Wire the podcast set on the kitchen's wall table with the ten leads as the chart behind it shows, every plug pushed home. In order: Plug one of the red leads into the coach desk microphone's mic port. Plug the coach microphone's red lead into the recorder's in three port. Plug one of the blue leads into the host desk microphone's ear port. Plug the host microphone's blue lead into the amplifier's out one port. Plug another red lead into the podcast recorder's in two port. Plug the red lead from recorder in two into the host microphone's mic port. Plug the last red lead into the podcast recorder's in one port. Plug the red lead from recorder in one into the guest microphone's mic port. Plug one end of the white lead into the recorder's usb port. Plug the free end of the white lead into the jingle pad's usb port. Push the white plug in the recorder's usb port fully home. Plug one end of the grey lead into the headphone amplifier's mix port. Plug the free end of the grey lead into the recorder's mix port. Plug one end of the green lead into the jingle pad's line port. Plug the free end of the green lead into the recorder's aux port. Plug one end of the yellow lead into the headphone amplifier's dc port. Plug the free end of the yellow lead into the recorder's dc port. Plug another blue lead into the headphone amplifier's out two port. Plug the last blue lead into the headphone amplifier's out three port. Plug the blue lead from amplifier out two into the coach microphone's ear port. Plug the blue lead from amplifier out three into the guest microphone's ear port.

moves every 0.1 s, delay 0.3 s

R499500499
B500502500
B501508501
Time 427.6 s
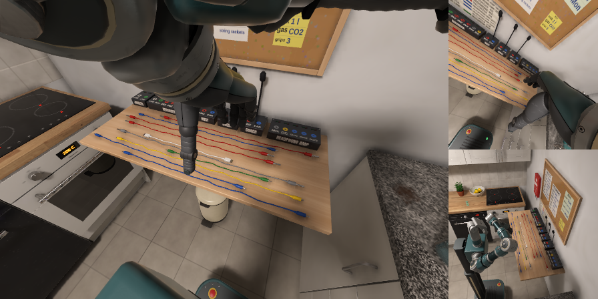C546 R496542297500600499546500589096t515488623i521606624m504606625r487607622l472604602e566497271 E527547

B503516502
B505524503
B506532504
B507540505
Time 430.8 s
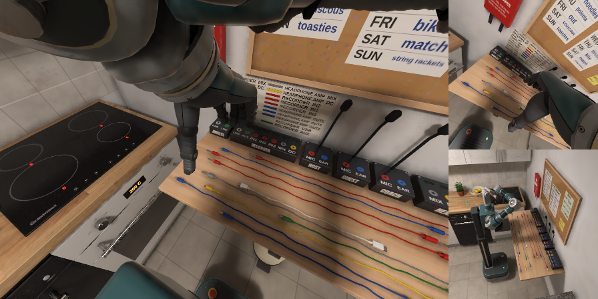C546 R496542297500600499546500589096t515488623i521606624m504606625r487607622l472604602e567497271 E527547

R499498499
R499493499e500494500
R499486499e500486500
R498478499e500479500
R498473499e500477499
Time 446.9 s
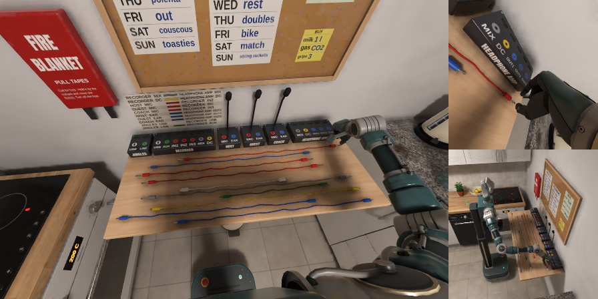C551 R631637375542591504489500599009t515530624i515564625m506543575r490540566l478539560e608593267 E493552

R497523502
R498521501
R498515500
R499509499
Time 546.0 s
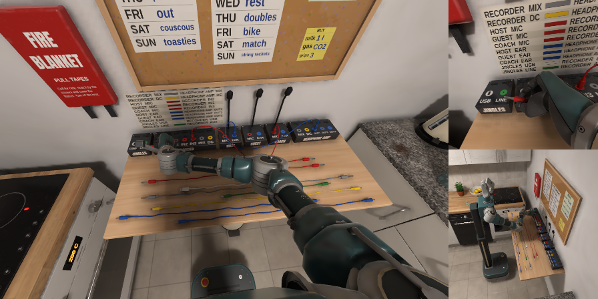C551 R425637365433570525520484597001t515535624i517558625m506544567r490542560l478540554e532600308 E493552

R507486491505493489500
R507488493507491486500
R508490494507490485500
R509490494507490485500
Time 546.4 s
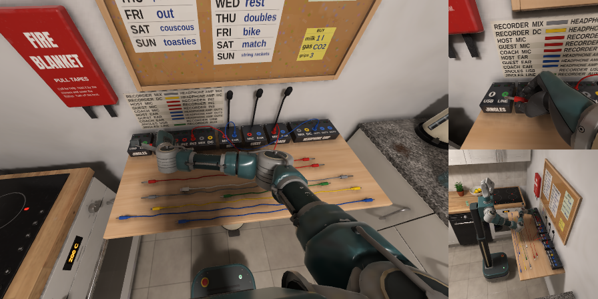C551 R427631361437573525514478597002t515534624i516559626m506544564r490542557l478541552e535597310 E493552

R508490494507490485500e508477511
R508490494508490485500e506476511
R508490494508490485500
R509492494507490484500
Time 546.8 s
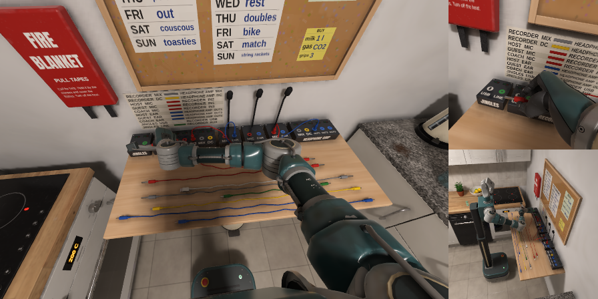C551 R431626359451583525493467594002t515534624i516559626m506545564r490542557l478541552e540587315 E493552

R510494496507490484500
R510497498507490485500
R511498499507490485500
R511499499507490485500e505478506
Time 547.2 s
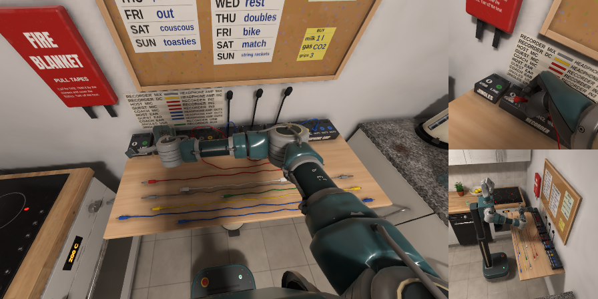C551 R436624357466590529472461588002t515534624i516559626m506545564r490542557l478541552e542578319 E493552

R512499500508490485500
R511499501508490485500
R509500502507490484500
R507500505507490484500
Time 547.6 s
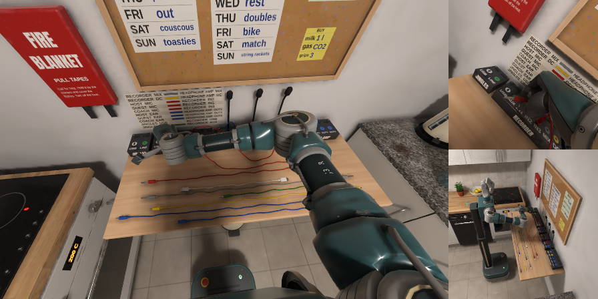C551 R442623358481592534452461578002t515534624i516559626m506545564r490542557l478541552e544570321 E493552

R505500508507490485500
R504500509507490485500e492479503
R503499510508490485500
R503499511508490485500
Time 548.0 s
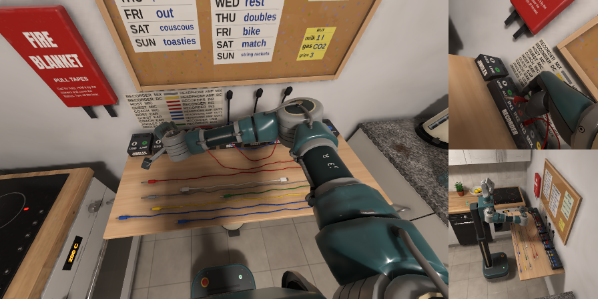C551 R446623361495591542433466566002t515534624i516559626m506545564r490542557l478541552e544563322 E493552

R504500511507491485500
R504500511507491485500
R504501510507490485500
R504500510508490485500t502508498
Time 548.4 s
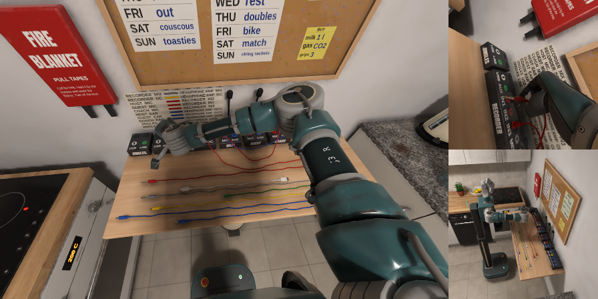C551 R448623365506586551420474554002t515534624i516559626m506545564r490542557l478541552e542556323 E493552

R504500510508490485500
R504500510507491485500e494498500
R504500510507491486500e499503500
R503501507505493490500e500507501
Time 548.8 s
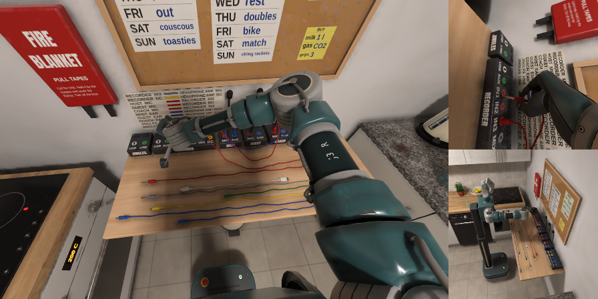C551 R451623371517576562408489538002t516534625i516559626m506545564r490542557l478541552e538549323 E493552

R502501505504495493500e500505500
R501500501e500503500
Re500502500
hold
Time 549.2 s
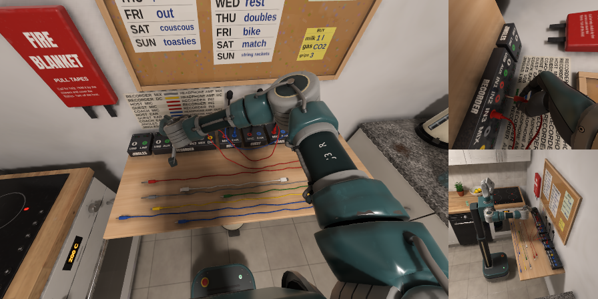C551 R452623375522569569404501528002t516535625i516559626m506545564r490542557l478541552e538551323 E493552

hold
hold
hold
hold
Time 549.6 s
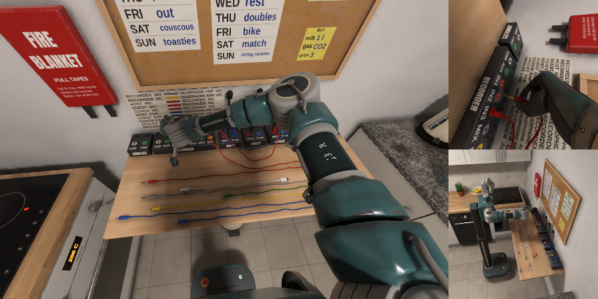C551 R452623375522568570404502528002t516535625i516559626m506545564r490542557l478541552e538551323 E493552

hold
R502506502501500499500t500509497i502490496
R505512504503500499500t500513496i502486495
R505514503t500514495m500500499r500501499l500500499
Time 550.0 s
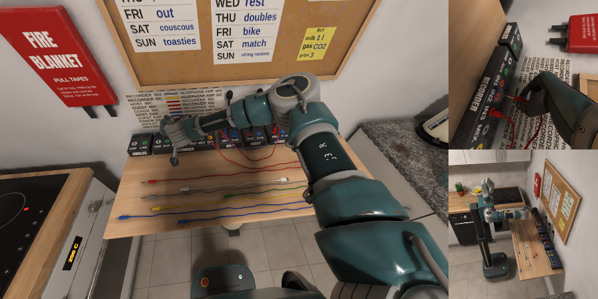C551 R452623375522568570404502528002t516535625i516559626m506545564r490542557l478541552e538551323 E493552

R502510501t500515495i502486495
R500506499t501515495
hold
hold
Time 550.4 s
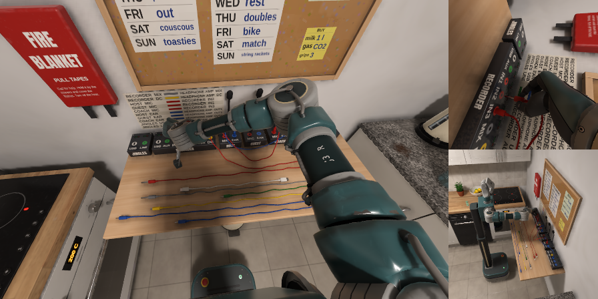C551 R454628377522566572404502528002t515535624i516558626m506545563r490543557l478541551e539555323 E493552

hold
hold
hold
R499499499
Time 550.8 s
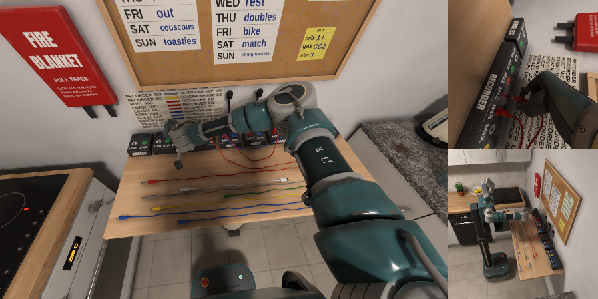C551 R454628377522566572404502528002t515535624i516558626m506545563r490543557l478541551e539556323 E493552

hold
hold
R499502499500500502500
R500504499500500503500
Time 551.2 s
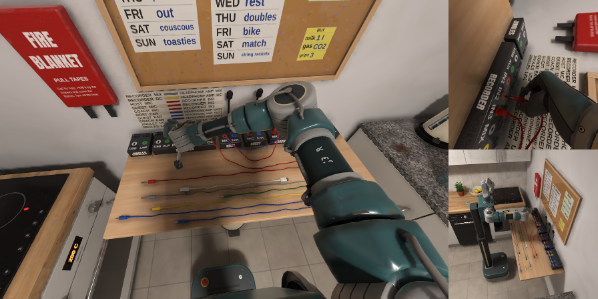C551 R454628377522566572404502528002t515535624i516558626m506545563r490543557l478541551e539556323 E493552

R500505499
R499503498
hold
hold
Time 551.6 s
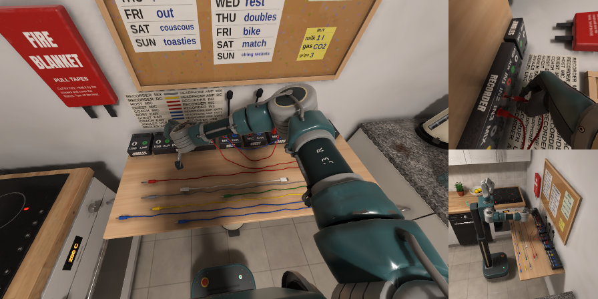C551 R454630377520567571404500528002t515535624i516558626m506545563r490543557l478541551e540558323 E493552

hold
R499506499
R499511499500500501500
R500511498501500505500
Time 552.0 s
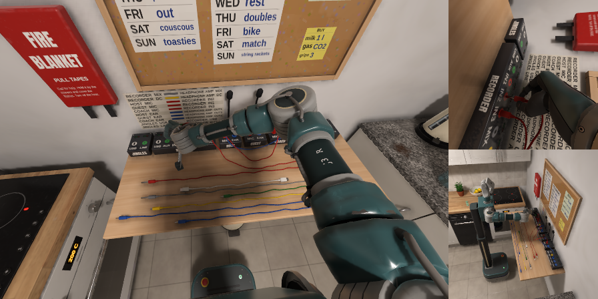C551 R454630377520567572404499528002t515535624i516558626m506545563r490543557l478541551e540558323 E493552

R502507498503500510500t502516495i503484494r499500499l500501500
R504508498504500512500t504519493i504481492e517524496
R504510499503500512500t505522492i504478491
R502509499502500508500t506524490i504475488
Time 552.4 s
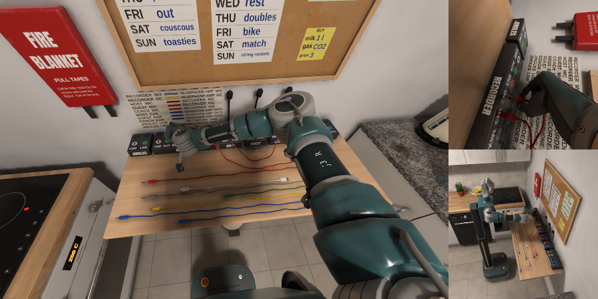C551 R454633377516566573404492528001t513535624i516558626m506545563r490543556l478541551e542564323 E493552

R502509498t506527488i503472486
R502510498t508529487i505470485
R502511499i506470485
R501512499t510528487
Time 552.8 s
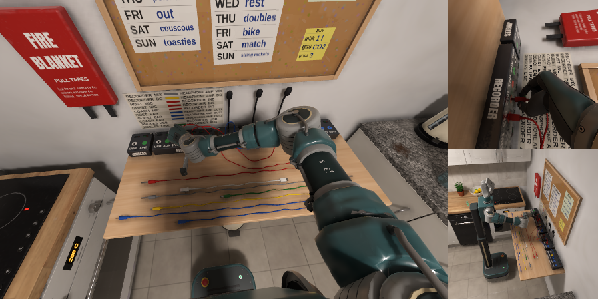C551 R454635377508565575406480527000t512537624i516558625m506545563r489543556l478542551e546571321 E493552

R502514499
R502514499
R501512499
R501511499
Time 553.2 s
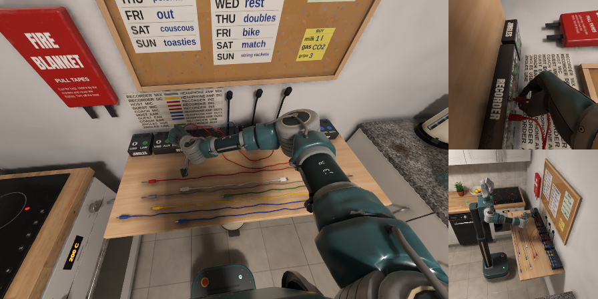C551 R454637377508565576406480527000t511537623i516558625m506545563r489543556l478542551e546572321 E493552

R502513499
Rt511528487i506470485
R501511500t507528488
R501505500
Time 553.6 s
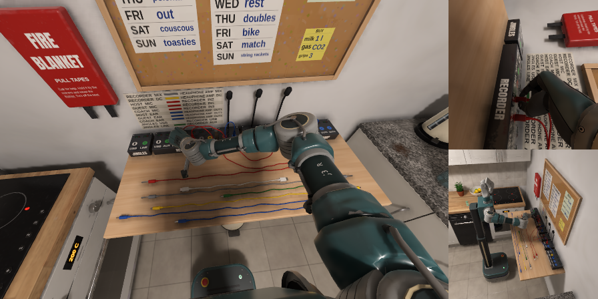C551 R454638377507565576406479527000t511538623i516559626m506545563r489543556l478542551e546574321 E493552

R500500500
R500499501
hold
R501500500
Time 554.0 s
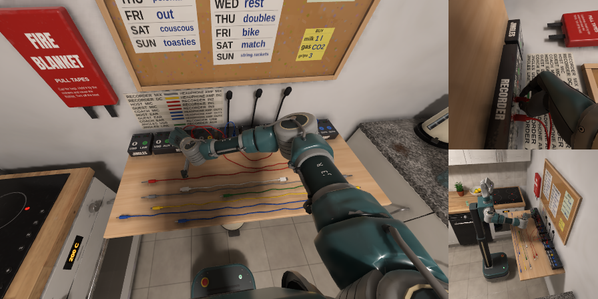C551 R454638377508565575406480527000t510537623i516558625m506545563r489543556l478542551e546573321 E493552

hold
Rt505522491i504477490
Rt502508498i501492498
Rt500499500i500501500
Rt500498500
Rt500498500i500501500
Rt500498500i499501500
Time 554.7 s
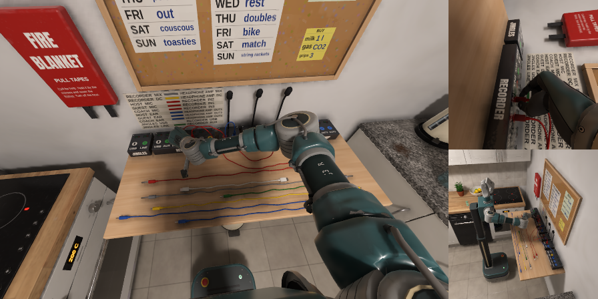C551 R454638376508566575406480527001t511536624i516560626m506545563r489543556l478542551e547573320 E493552

Rt500496500i499503499
Rt500497500
Ri500502499
hold
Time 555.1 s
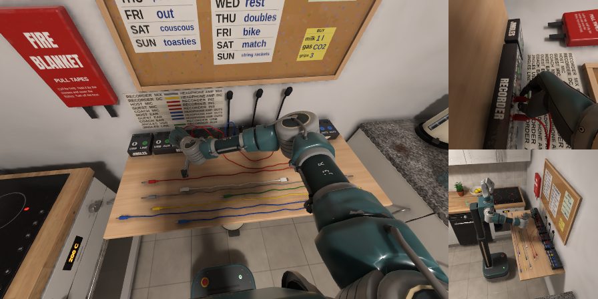C551 R455638377508566575406480527004t510534624i516562626m506545563r489543556l478542551e547573320 E493552

Rm500500501r500500501
R498499498t502499500i500499500m500501504r500500503l500500503
R498499497t503499500m500499504r500498506l501498505e497497501
R498497493t504499500m500499508r501496505l501497506
R498495488r500498505l501499503
R498490481m500501504r500499504l500500502
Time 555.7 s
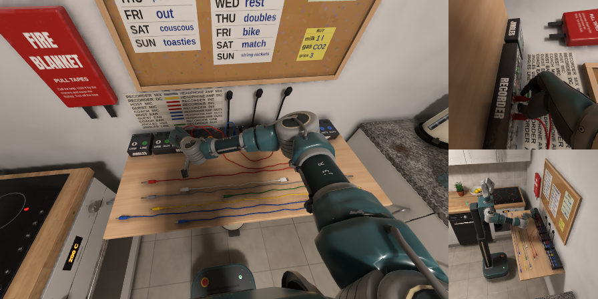C551 R455638377508566575406480527008t511531624i515564625m507545564r489543557l478542552e547573320 E493552

R500485477500501500500t501500501m500500502l500500502
R508480473499504501500m500500502r500500502l501499503e509488502
R518477471497507501500l501499502e516487501
R529475471496510501500m500500502r500500501e523485500
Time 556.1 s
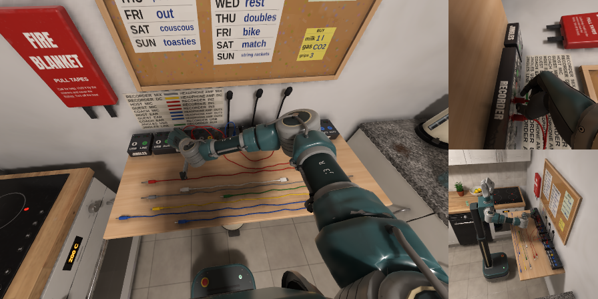C551 R454635371508566575406480527008t515531624i515563625m507544572r490540564l478540557e548570321 E493552

R537476472495512502500e529489497
R543478476495513502500e533489495
R547482481495513502500e533489493
R550489489495514501500
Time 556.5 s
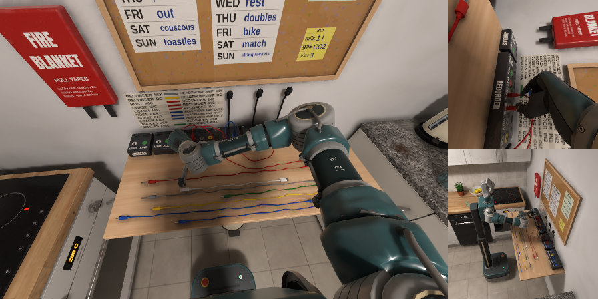C551 R463626360514569571410480538008t515531625i515563625m507544574r490540566l479539559e557565321 E493552

R553494496495514501500
R555497501495514502500e542496483
R556499503495514502500e542493481
R557499504495514502500e541493478
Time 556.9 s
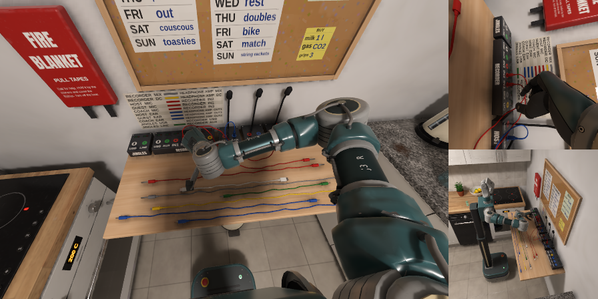C551 R480620353523573564417480553008t515531625i515563625m507544574r490540566l479539560e568562318 E493552

R556499504495513501500e540492476
R556499503495513501500e538492474
R556499503495513502500e537492471
R557499503495514502500e536492469
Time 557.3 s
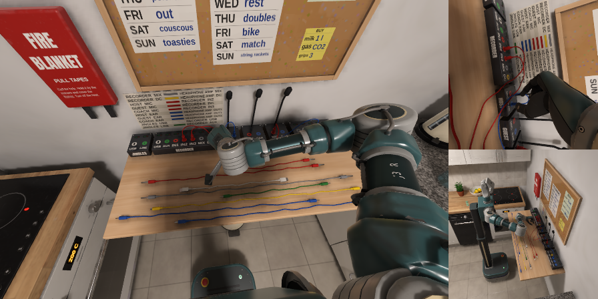C551 R507620354533579551432482571008t515531625i515563625m507544574r490540566l479539560e589559308 E493552

R557498504495514502500
R556499503495513502500
R556499503495513502500
R557500503495513502500
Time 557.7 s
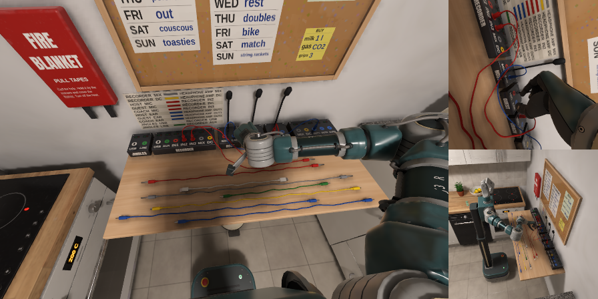C551 R527620355538583541445485582008t515531625i515563625m507544574r490540566l479539560e600557299 E493552

R557501503495513501500e521494469
R555505502495513501500e517496472
R553510500495513502500e514497475
R551518498495513502500
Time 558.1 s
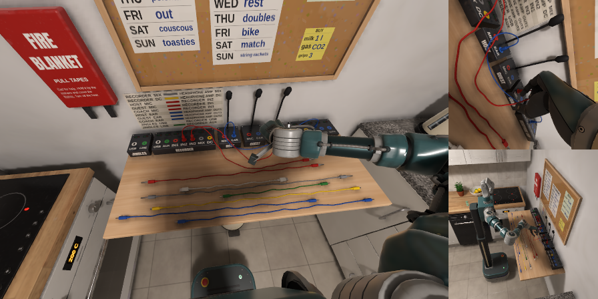C551 R553620357542587525463491593008t515531625i515563625m507544574r490540566l479539560e613554282 E493552

R546523497496512502500
R535527497496509501500
R524527498497507501500
R511522498
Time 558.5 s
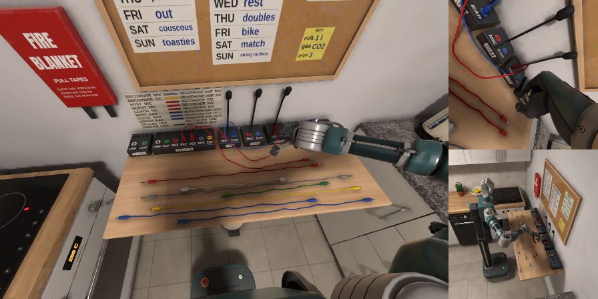C551 R575625356543590511481497598008t515531625i515563625m507544574r490540566l479539560e617554274 E493552

R503516498
R499508498
hold
hold
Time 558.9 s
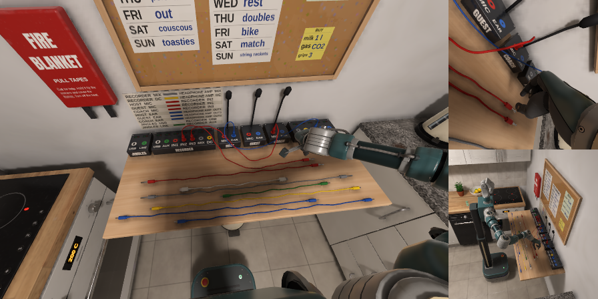C551 R584635356542591504489500599008t515531625i515563625m507544574r490540566l479539560e617556273 E493552

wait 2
R504505498
R509512498
R514519497
R514521497501499500500
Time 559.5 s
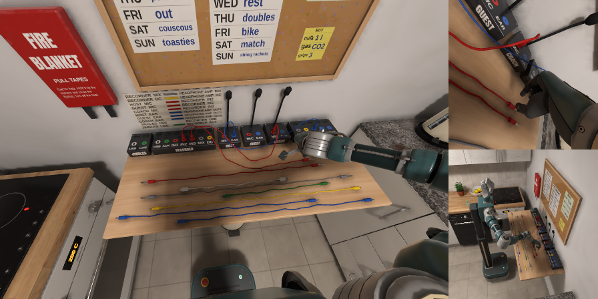C551 R584637356542591504489500599008t515531625i515563625m507544574r490540566l479539560e617557273 E493552

R510519497
R504515498
R500510499
R499506499
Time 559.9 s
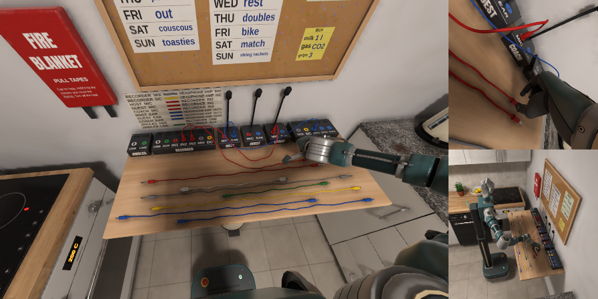C551 R590645355542591505489500599008t515531625i515563625m507544574r490540566l479539560e617558272 E493552

R499502498
hold
hold
Rt501499500
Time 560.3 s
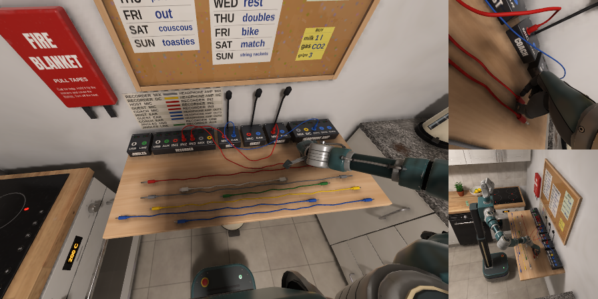C551 R590649355542591505488500599008t514531625i515563625m507544574r490540566l479539560e617559273 E493552

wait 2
R499501499
R499502499
R500503499t502499500
hold
Rt503499500i500500501
Rt502503500i500498500
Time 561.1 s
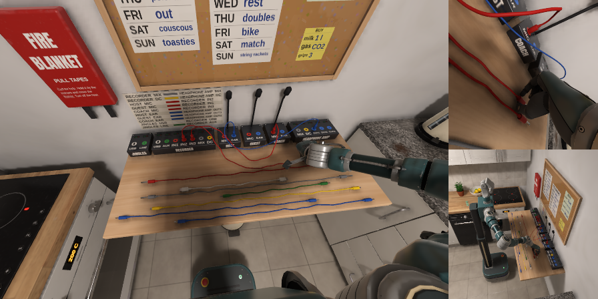C551 R590649355542591505488499599008t514531624i515563625m507544574r490540566l479539560e617560274 E493552

R500502498t502508498i501495498m500500497r500501498l500500498
R500500498t502509498i501494498r500500497l501500497
R501499499t502506499i501496499m500500497
Rm500500497r500500497l501500497
R501500499m500500497r500500497
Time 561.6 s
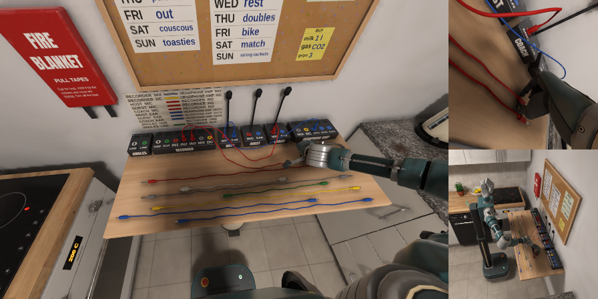C551 R590649355542591505488499599004t514533624i516560624m507544573r490540565l479539559e617560274 E493552

Rt500502500i500499500m500500497
Rt500501500i499500500r500501498l500501499
Rt500499500i500501500r500501500l500501500
Rm500500501r500501501
